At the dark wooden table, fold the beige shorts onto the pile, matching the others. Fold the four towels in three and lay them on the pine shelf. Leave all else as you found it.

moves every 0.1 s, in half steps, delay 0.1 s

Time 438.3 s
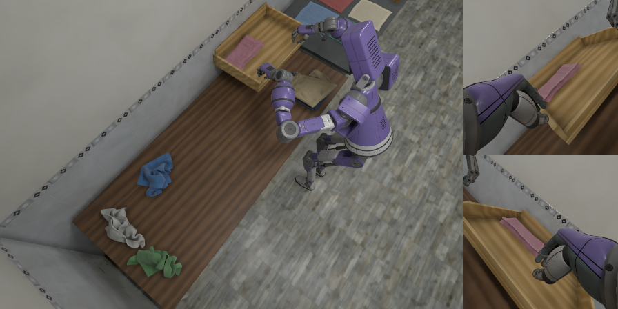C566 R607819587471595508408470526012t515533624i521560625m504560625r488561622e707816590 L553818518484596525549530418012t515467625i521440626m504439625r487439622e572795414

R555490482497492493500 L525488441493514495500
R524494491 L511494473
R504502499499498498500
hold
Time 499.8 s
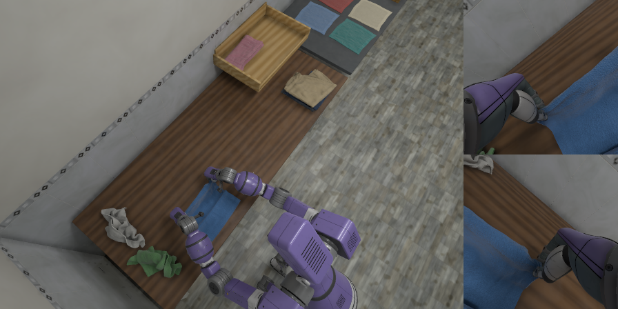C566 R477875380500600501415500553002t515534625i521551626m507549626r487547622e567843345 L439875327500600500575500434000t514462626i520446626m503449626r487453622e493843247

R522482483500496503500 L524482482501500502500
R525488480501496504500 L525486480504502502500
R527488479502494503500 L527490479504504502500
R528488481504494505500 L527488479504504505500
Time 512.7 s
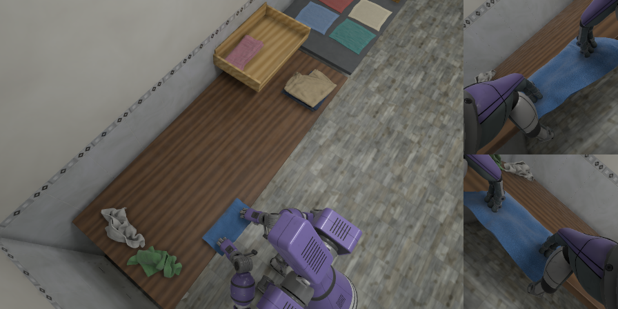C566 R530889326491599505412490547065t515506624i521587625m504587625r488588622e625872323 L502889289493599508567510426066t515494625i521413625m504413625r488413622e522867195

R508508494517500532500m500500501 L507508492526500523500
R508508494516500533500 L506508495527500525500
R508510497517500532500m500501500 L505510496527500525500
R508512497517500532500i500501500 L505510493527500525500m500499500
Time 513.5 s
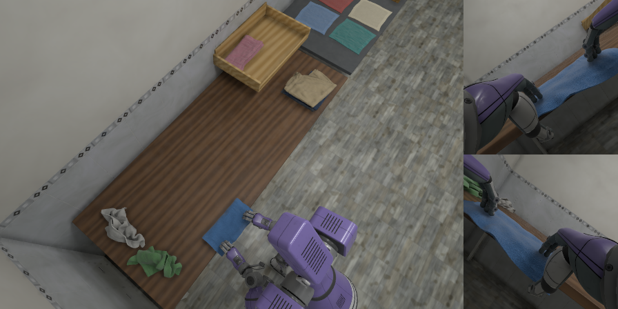C566 R531893325447580528430440537066t515506624i521588625m504588625r488588622e650868303 L503892288460580545553560441066t515494625i521412625m504412625r488413622e547865178

R497508502512500521500e501502413 L496508501518500516500
R498506501508500517500e492502422 L497508500514500512500
R498500504509502518500e484500424 L497506500511498511500e548506516
R498508501508500514500 L498506501511498511500
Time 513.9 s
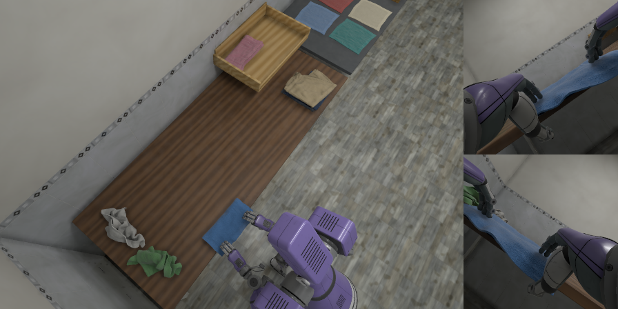C566 R530893326435568535440427532066t515506624i521588625m504588625r488588622e648868286 L502894289452569553546572449066t515494625i521412625m504412625r488413622e560866180

R496518498508500514500 L497510502514500515500
R495514504512500521500 L495512504519500518500
R495504509515500529500 L493506508523500520500
R492500509515500529500 L491500507523500520500
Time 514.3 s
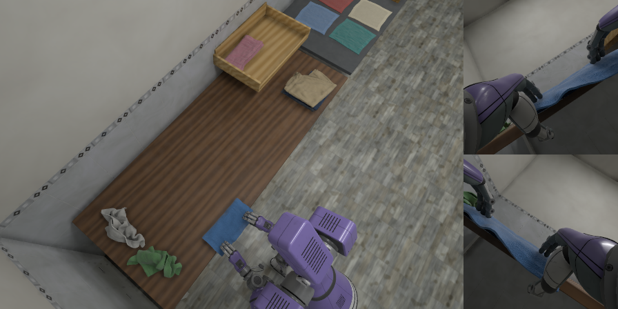C566 R529896327426555540452416526066t515506624i521588625m504588625r488588622e648869301 L501895290443555562537584459066t515494625i521412625m504412625r488413622e553867181

R489498506514498527500 L489498506523502520500
R492500506511498524500 L491500507522502518500
R495500504507500515500 L494500505511500511500
L498500504504500505500
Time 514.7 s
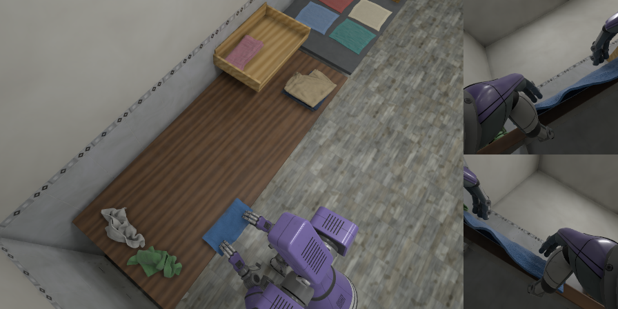C566 R527895328418537543467407518066t515506624i521588625m504588625r488588622e643870310 L499895291438538569525593472066t515494625i521412625m504412625r488413622e544868184

hold
hold
R498500501t500504500i500497500m500497500r500498500 L500498500t500498500i500504501m500503500r500503500
Rt500507500i500495500m500495500r500495500 Lt500495500i500506501m500505500r500505500
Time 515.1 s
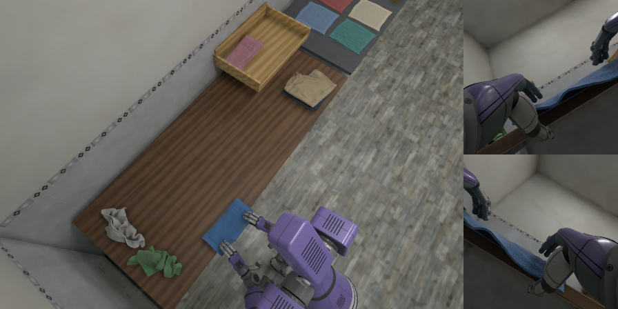C566 R527895328418537543467407518065t515507624i521587625m504587625r488588622e643870310 L499894292438537569525593472066t515494625i521413625m504413625r488413622e544868185

R498498501i500495500 L497498500i500506500r500505500
R498496501t500505500i500495500m500495500r500495500 Lt500496500i500504500m500505500r500505500
Rt500505500i500495500m500495500r500495500 L498498501t500496500i500505500m500505500r500505500
R498498501i500495500m500495500r500495500 L498498501t500496500i500505500m500505500r500505500
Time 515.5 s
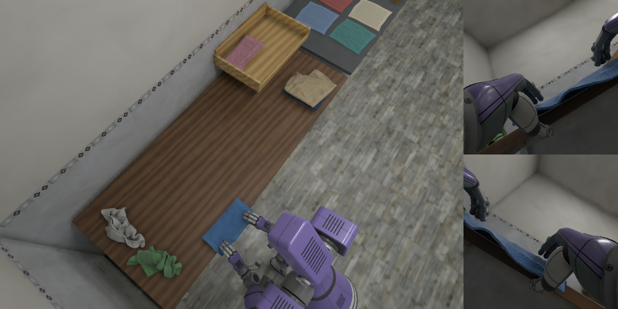C566 R527894328418537543467407518052t515514624i521580625m504581625r488581622e643870310 L498894292438537569525593472054t515488625i521420626m504419625r488420622e544868184

R498498501t500504500i500495500m500495500r500495500 L498496501t500496500i500505500m500505500r500505500
R498498501t500503500i500495500m500495500r500495500 Lt500496500i500505500m500505500r500505500
R498498501t500503500i500495500m500495500r500495500 Lt500496500i500505500m500505500r500505500
Rt500503500i500495500m499495500r500495500 L500500500t500496500i500505500m500505500r500505500
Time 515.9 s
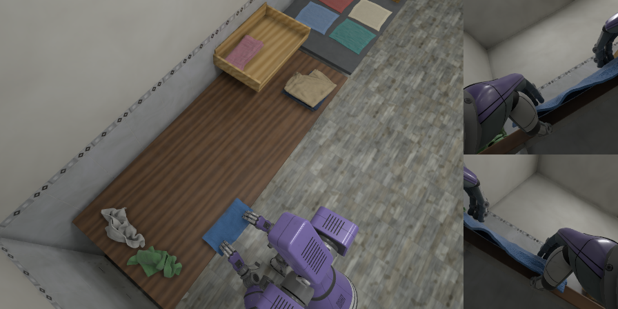C566 R526894329418537543467407518041t515518624i521574625m505574625r488575622e643870310 L498893292438537569525593472042t515484625i521427626m504426625r488426622e544868184

R500498500t500503500i500495500m499495500r500495500 L500498500t500495500i500506500m500505500r500505500
R500498500t500503500i500495500m500495500r500495500 Lt500495500i500506500m500505500r500505500
R500498500t500503500i500495500m500495500r500495500 L498498501t500495500i500506500m500505500r500505500
Rt500504500i500495500m500495500r500494500 Lt500495500i500506500m500505500r500505500
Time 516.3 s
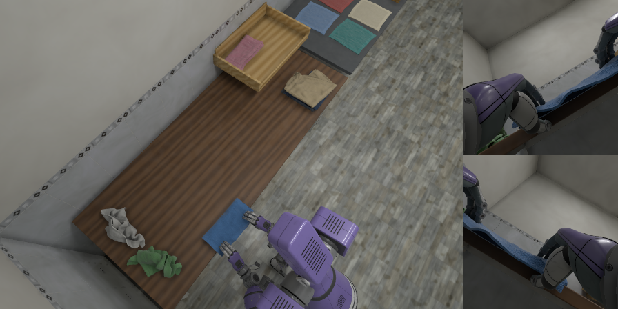C566 R526893329418537543467407518033t515521624i521569625m504569625r488570622e643870310 L498893292438537569525593472032t515479625i521433626m504431625r488431622e544868184

R498498501i500495500m500495500r500494500 Lt500495500i500506500m500505500r500505500
Rt500504500i500495500m500494500r500494500 L501498502t500495500i500506500m500505500r500505500
Rt500504500i500495500m500494500r500494500 Lt500495500i500506500m500505500r500505500
R500498500i500495500m500494500r500494500 L500498500t500494500i500507500m500505500r500505500
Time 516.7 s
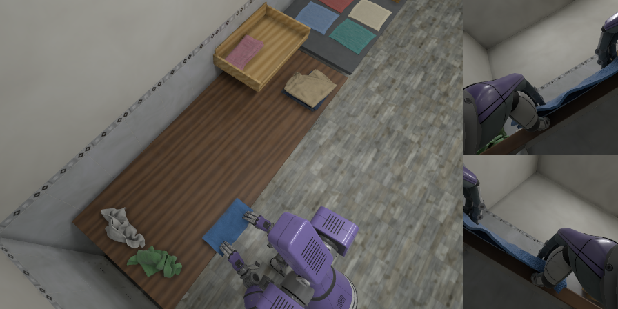C566 R526893329418537544467407518023t515525624i521563625m504563626r488562622e643870310 L498893292438537569525593472020t515473625i521439626m504437625r488437622e544868184

Rt500504501i500495500m500494500r500494500 Lt500494500i500507500m500505500r500505500
R500500500t500504500i500494499m500494499r500494500 Lt500494500i500508499m500505500r500505500
R500500500t500505500i500494500m500493499r500494499 L500500500t500494500i500509499m500506500r500506500
Rt500507500i500494500m500493499r500493499 L498498501t500493499i500510497m500506499r500506499
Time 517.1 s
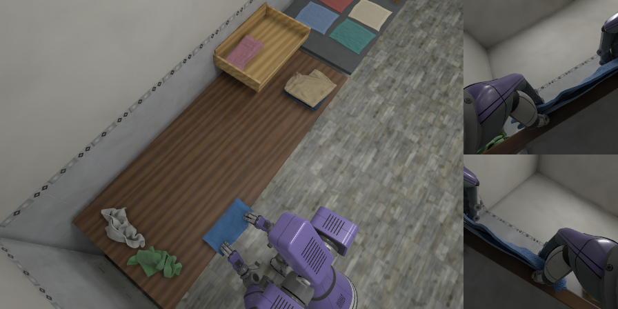C566 R526892329418537544467407518014t515529625i521558626m504557626r488556622e643870310 L498892292438537569525593472010t516469625i521444627m504442626r487442622e544868184

R500500500i500494500m500493499r500494499 Lt499491499i500505498m500507499r500507499
Rt500507500i500492499m500492499r500494500 Lt499496499m500507499r500507499
Rt500504499i500491498m501496498r500495499 Lm501507499r500506499
Rt500512497m501494497 Lt500491498i499505499m501503498r501506499
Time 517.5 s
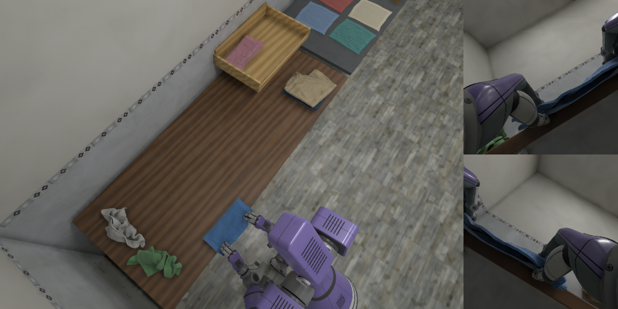C566 R526892329418537544467407517009t515530626i522554627m503554628r487551623e643870310 L498892292438537569524593472008t515470626i522448626m503447627r487448623e544868184

Rt502525492i498485494m501490495 L500504500t501479494i499511496m501506496
Rt503535486i497480491m501487494r502494497 Lt503467488i498517493m501509495
Rt504536484i497478490m501486493r502493497 Lt504462483i497523490m501512494r501507496
hold
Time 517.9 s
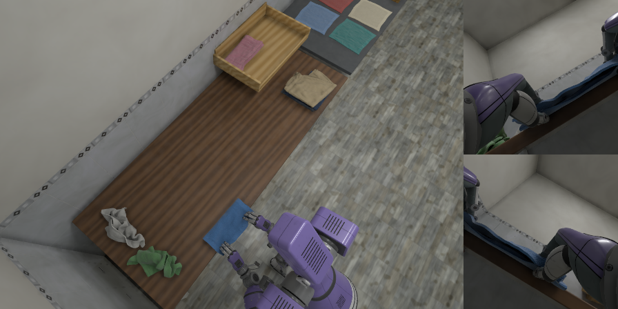C566 R526892329418537544468407517004t515535625i522553626m503554627r487550623e643870310 L498891292438537569524593472004t515466625i520447626m504446626r487448623e544868184

R497498502499500496500r501494497 L497496502498500497500
R495486504497500492500m504486493 L495486504495500494500
R495478504493500491500m504486493 L495478504494500492500
R494474505494500492500i496478490 L494474505494500492500
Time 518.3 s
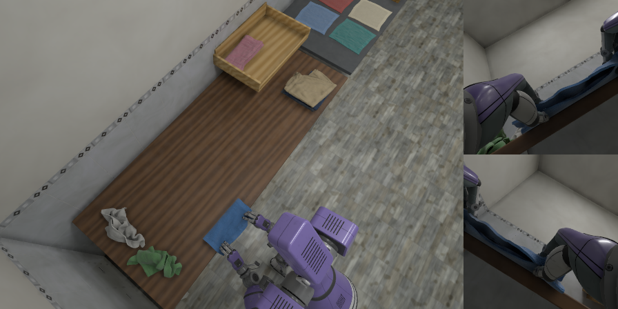C566 R525889329420542543463409520003t516536625i523553626m505554627r488546621e644870308 L497889293439541568527591469003t516465625i521447626m504448626r487452621e545868183

R494472505497500492500 L494472505492498493500e530502499
R494472505495500491500 L494472505492498493500r501503499e535504503
R489466509494500489500 L489466509491500492500e543506509
R483458514493500488500 L483458514490500490500
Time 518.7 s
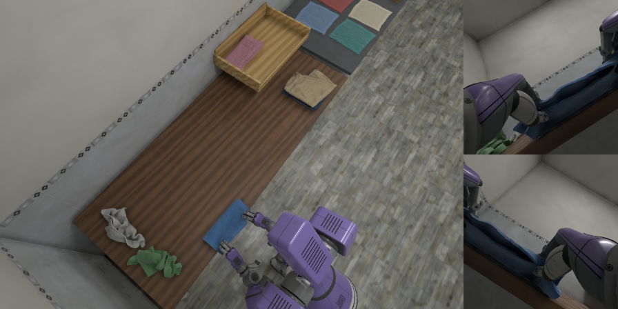C566 R524884330422548541458412522003t516535625i522553626m504554627r488545620e645870305 L496884294441548565532588464003t516465625i521447626m504448626r487453621e550868183

R484466515495502487500e470512404 L481462512491500492500e561514536
R490472510495500491500e467508419 L488470507493500495500e535510528
R489468509e482506481 L489470509e497506512
R489468509500500497500e502504557 L489472509496500498500e459500494
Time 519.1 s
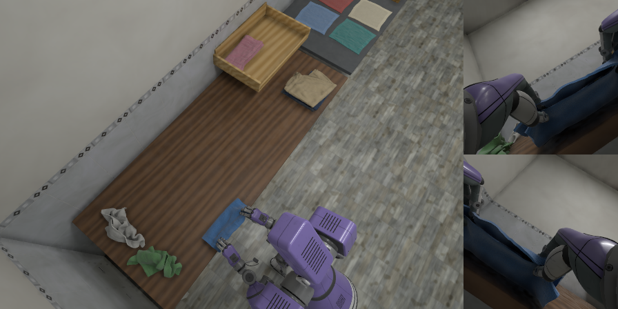C566 R520875333426555539452417526003t516535625i522553626m504553627r488545620e639872288 L492875297444555562537584460003t516466625i521448626m504448626r488453621e560871189

R487472510497500492500e507500606 L489472511493500495500
R484466512493500488500e495496623 L484464515491500492500
R480458516493500485500e476494615 L480458516489500489500
R478454517493500485500e462492601 L477454516487500487500
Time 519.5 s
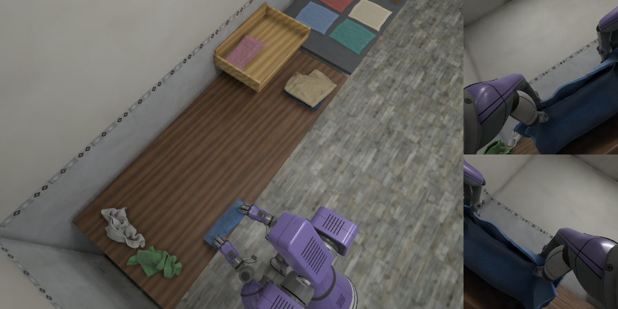C566 R517868336431562537445422529003t516535625i522553626m504553627r488545620e638872312 L489867300447562558541579454003t516466625i521448626m504448626r488453621e540869187

R480452516493500488500m501486493e456492580 L478452517487500490500
R480450516495500491500e454492561 L481452518492500493500
R478446517e449492552 L478446517
R476446519498500497500e452492545 L478446517498500497500
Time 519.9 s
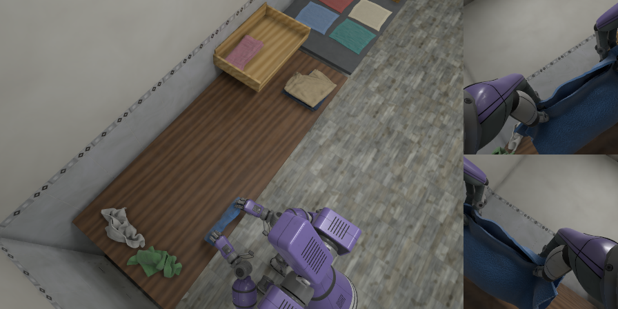C566 R513858339435568535440426532003t516535625i522553626m504553627r488545620e630871324 L485858303451568554546573450003t516466625i521448626m504448626r488453621e526867191

R476446518498500497500 L476446518496500498500
R476446518498500497500 L476446518496500498500
R478446517498500497500 L475446517498500497500
R478446517499500496500 L475446517
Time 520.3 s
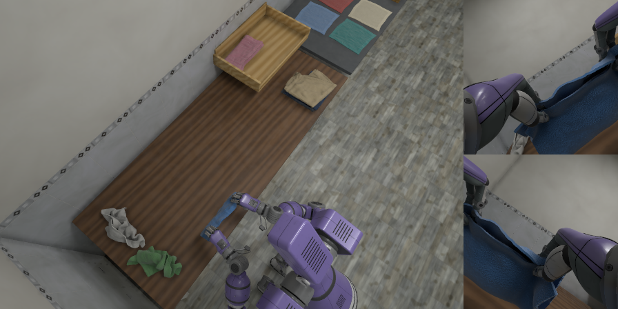C566 R507845343437570533438429533003t516535625i522552626m504553627r488545620e616868335 L479845307452570553547571448003t516466625i521448626m504448626r488453621e512864202

R476446518 L478446517498500497500
R476446518498500497500 L478446517
R476446518498500497500e444470536 L476446518496500498500e452470543
R478448517498500497500 L476448518
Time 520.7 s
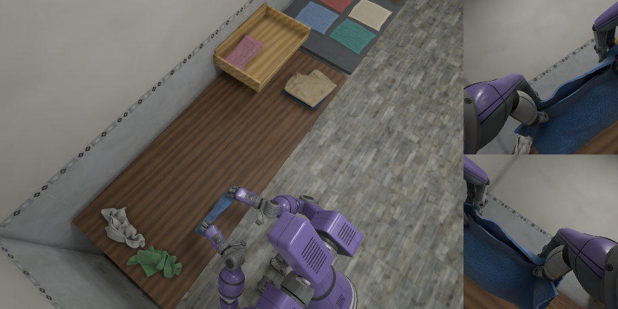C566 R503835347439572532436431534003t516535625i522552626m504553627r488545620e606864340 L475835311454572551548569446003t516466625i521448626m504448626r488453621e504861209

R476444518498500497500 L476444518498500497500
R478446517499500496500 L478446517498500497500
R481456515 L483454514499500498500
R491478507 L491478507
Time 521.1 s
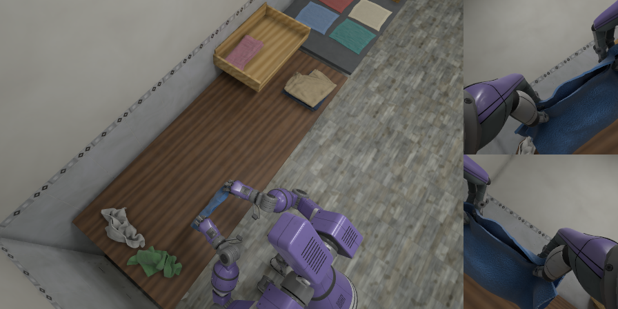C566 R497822351441574532434433535003t516535625i522552626m504553627r488545620e592856347 L469822315455574550550567445003t516466625i521448626m504448626r488453621e494852221

hold
R502498499
hold
hold
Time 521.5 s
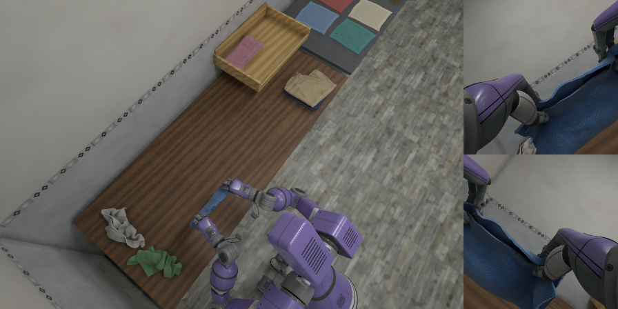C566 R497822351441574532434433535003t516535625i522552626m504553627r488545620e591855348 L469821315455574550550567445003t516466625i521448626m504448626r488453621e494852221

hold
hold
hold
hold
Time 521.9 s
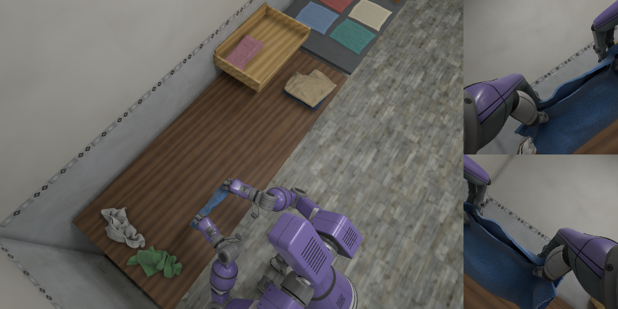C566 R497822351441574532434433535003t516535625i522552626m504553627r488545620e591855348 L469822315455574550550567445003t516466625i521448626m504448626r488453621e494852221

hold
hold
hold
hold
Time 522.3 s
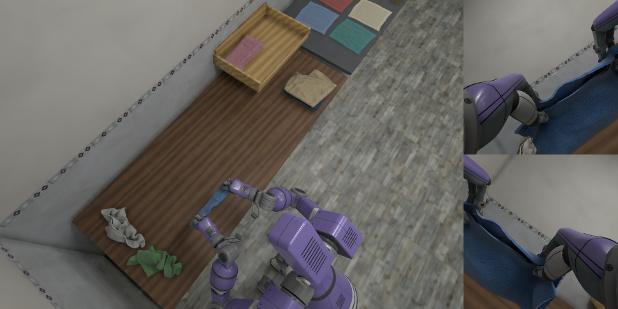C566 R497822351441574532434433535003t516535625i522552626m504553627r488545620e591855348 L469822315455574550550567445003t516466625i521448626m504448626r488453621e494852221

hold
hold
hold
hold
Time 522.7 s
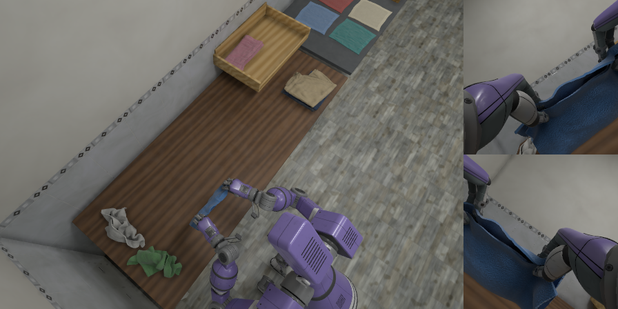C566 R497822351441574532434433535003t516535625i522552626m504553627r488545620e591855348 L469822315455574550550567445003t516466625i521448626m504448626r488453621e494852221

hold
hold
hold
hold
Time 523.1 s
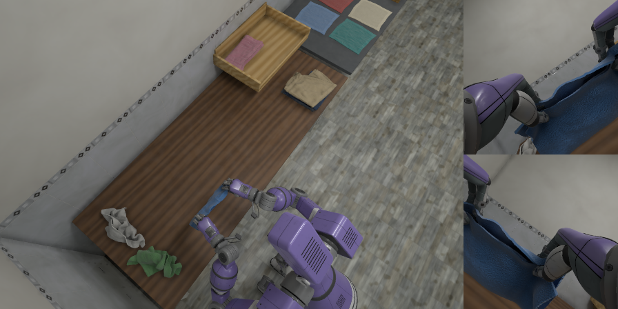C566 R497822351441574532434433535003t516535625i522552626m504553627r488545620e591855348 L469822315455574550550567445003t516466625i521448626m504448626r488453621e494852221

R498496501 L500496500
R497480505 L497480505
R493464511500502500500 L493462511500498500500
R493458513499504498500 L490456513500496500500
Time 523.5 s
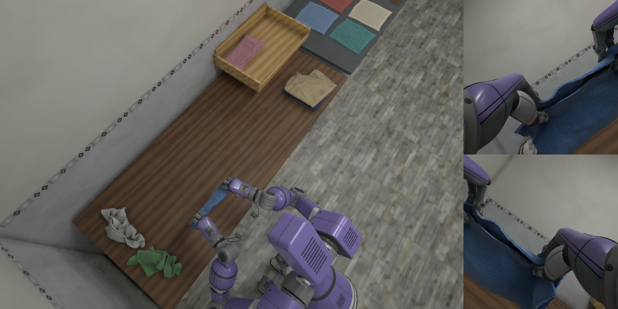C566 R496819352441574532435433535003t516535625i522552626m504553627r488545620e590854348 L468818316455574550550567445003t516466625i521448626m504448626r488453621e493851223

R491456515 L490456513500496500500
R491454512500502500500 L491454512
R493458511500504500500 L493458511500498500500
R495474507500502500500 L495474507
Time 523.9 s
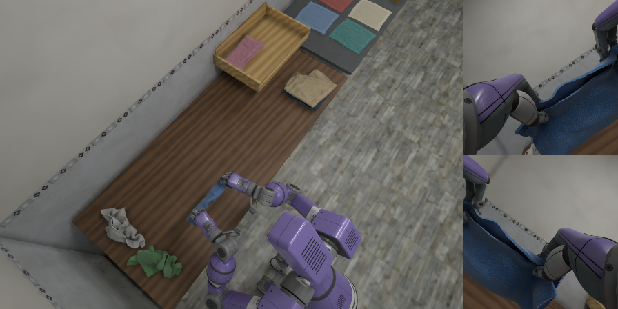C566 R495809355442574533435433537003t516535625i522552626m504553627r488545620e582848351 L466809319454574549551567446003t516466625i521448626m504448626r488453621e489845231

hold
hold
L500500500
hold
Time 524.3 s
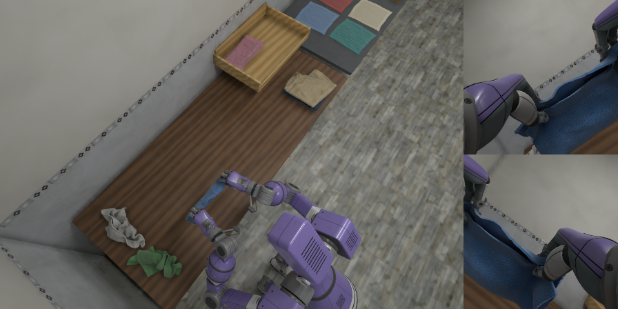C566 R494807355442574533435433537003t516535625i522552626m504553627r488545620e580846351 L466806319454574548551567447003t516466625i521448626m504448626r488453621e488843234

hold
hold
hold
hold
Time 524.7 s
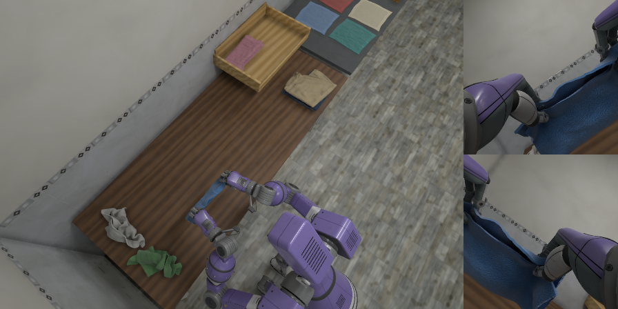C566 R494807355442574533435433537003t516535625i522552626m504553627r488545620e580846351 L466806319454574548551567447003t516466625i521448626m504448626r488453621e488843234

B501498500
B501496500
B501495500
B501493500
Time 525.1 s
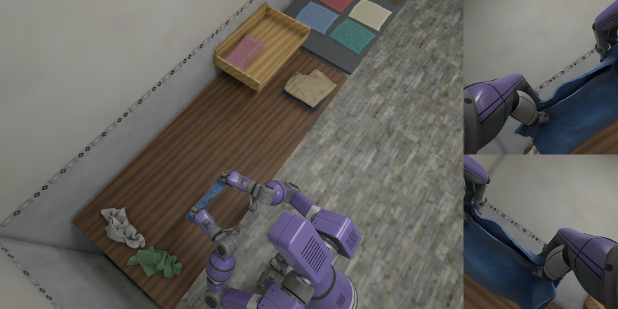C566 R494807356442574533435433537003t516535625i522552626m504553627r488545620e580846352 L466807320454574549551567447003t516466625i521448626m504448626r488453621e489843234

B501492500
B502491500
B502489500
B502487500
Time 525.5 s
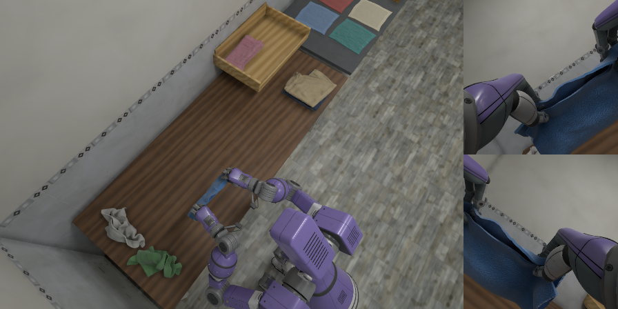C566 R496807360442574533435433537003t516535625i522552626m504553627r488545620e583846356 L468807324454574549551567447003t516466625i521448626m504448626r488453621e491843239

B502486500
B503484499
B503483499
B504482500
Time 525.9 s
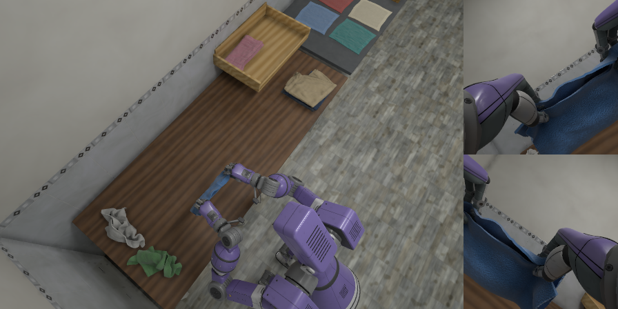C566 R500807366442574534435433537003t516535625i522552626m504553627r488545620e586846363 L472806331454574549551567446003t516466625i521448626m504448626r488453621e494843245

B504481500
B504479500
B504478500
B504477500
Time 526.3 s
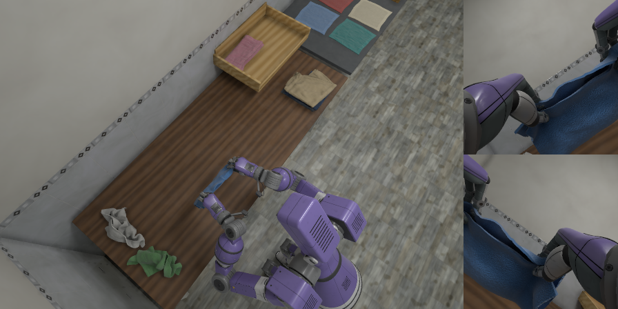C566 R504807375442574533435433537003t516535625i522552626m504553627r488545620e590846371 L476806339454574549551567447003t516466625i521448626m504448626r488453621e498843253

B504476499
B505474499
B505472500
B505471500
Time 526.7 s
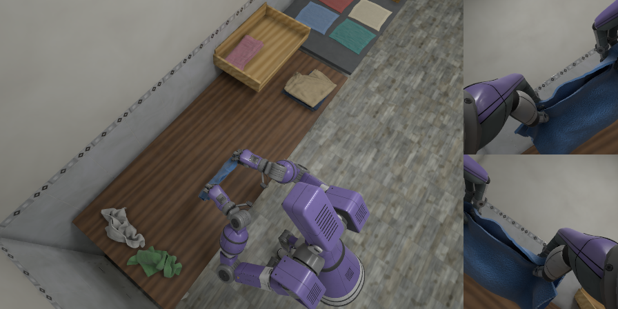C566 R509807383442574534435433537003t516535625i522552626m504553627r488545620e594846378 L481806348454574549551567446003t516466625i521448626m504448626r488453621e502843261

B505471500
B506471500
B506469500
B506467499
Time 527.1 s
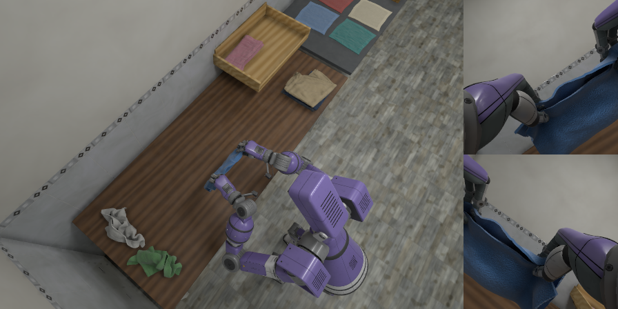C566 R515807395442574534435433537003t516535625i522552626m504553627r488545620e600846390 L487806359454574549551567446003t516466625i521448626m504448626r488453621e508843272

B506467499
B506466499
B506465500
B506465500
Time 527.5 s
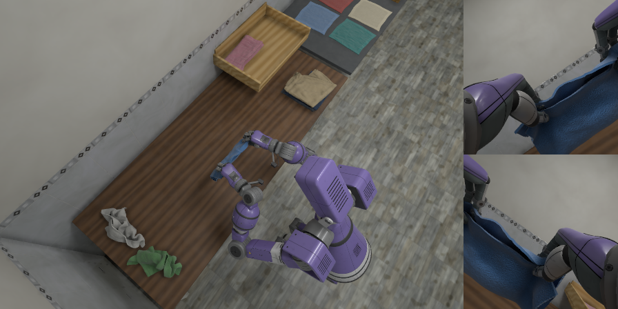C566 R524807411442574534436433537003t516535625i522552626m504553627r488545620e610846407 L495806375454574549551567446003t516466625i521448626m504448626r488453621e517843289

B507464500
B507463499
B507463499
B507462500
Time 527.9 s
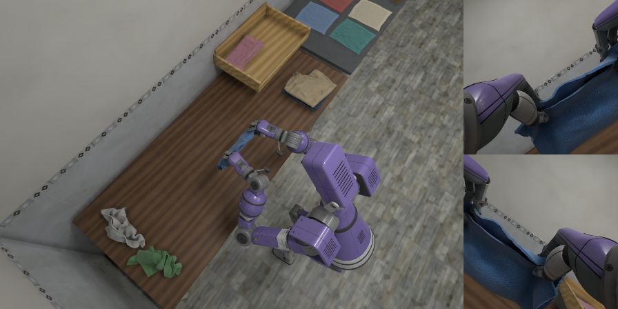C566 R531807426442574534436433537003t516535625i522552626m504553627r488545620e618846421 L503807390454574549551567446003t516466625i521448626m504448626r488453621e525843304

B507461500
B507461499
B507461499
B507460500
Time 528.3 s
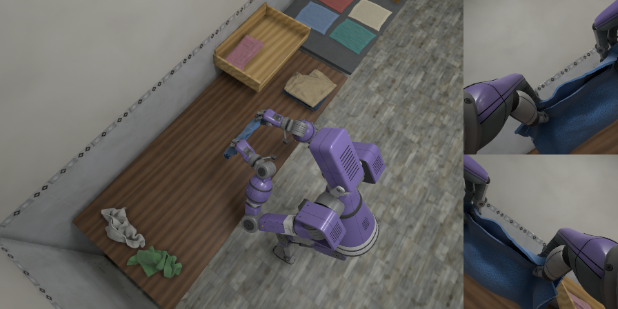C566 R540807441442574534436433537003t516535625i522552626m504553627r488545620e626846437 L512806406454574549551567446003t516466625i521448626m504448626r488453621e533843320

B507460500
B508459499
B508459499
B507460500
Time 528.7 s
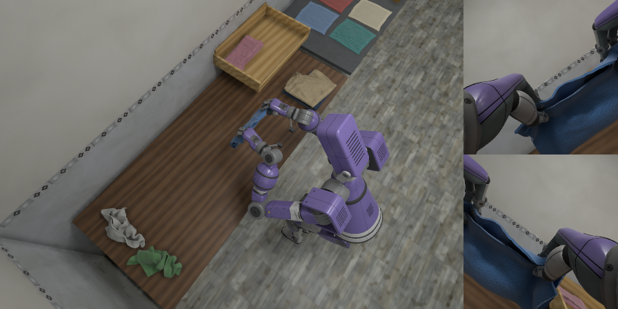C566 R549807458442574534436433538003t516535625i522552626m504553627r488545620e635846453 L521806422454574549551567446003t516466625i521448626m504448626r488453621e542843336

B507459500
B507459499
B508460499
B508460500
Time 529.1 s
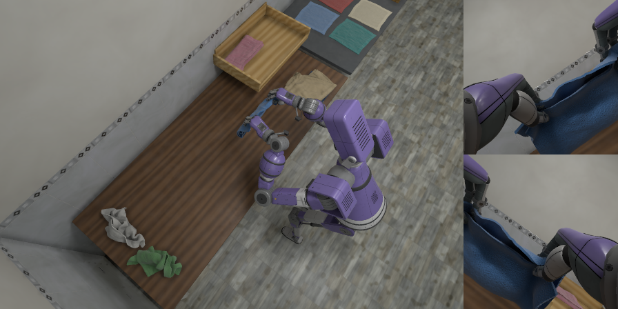C566 R558807474442574534436433538003t516535625i522552626m504553627r488545620e644846469 L530806438454574549551567446003t516466625i521448626m504448626r488453621e551843352

B508460500
B507460499
B507460499
B507461500
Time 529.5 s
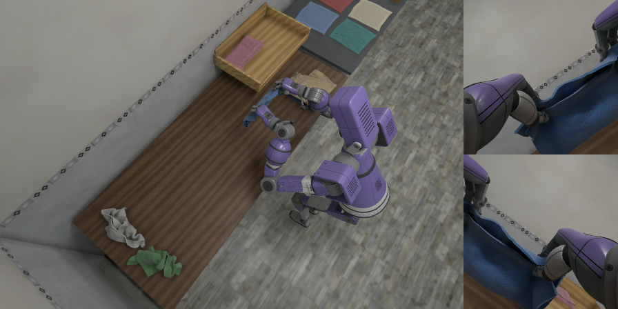C566 R565807488443574534436433538003t516535625i522552626m504553627r488545620e650846481 L537806453454574549551567446003t516466625i521448626m504448626r488453621e557843364

B507461500
B507462499
B507461499
B507462500
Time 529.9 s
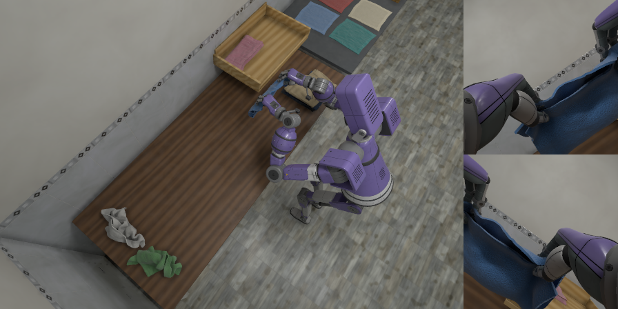C566 R575807505443574534436433538003t516535625i522552626m504553627r488545620e661846500 L546806470454574549551567446003t516466625i521448626m504448626r488453621e567843384

B507463500
B506465499
B506465499
B506465500
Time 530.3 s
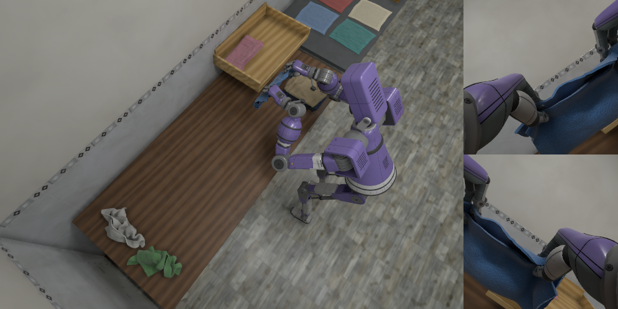C566 R583807520443574534436433538003t516535625i522552626m504553627r488545620e669846514 L554806484454574549551567446003t516466625i521448626m504448626r488453621e575843398

B507466500
B506468500
B506468499
B506468499
